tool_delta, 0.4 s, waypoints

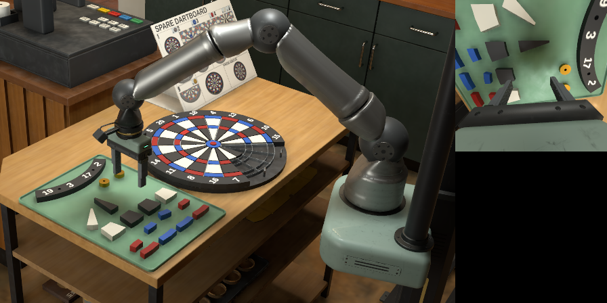R -181 954 1495, 1 100 0, -78 1 63, 78. Base. Camera 1029, 3 50 86, 100 -7 0

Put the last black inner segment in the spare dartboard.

R568511517500501492500 B500500500
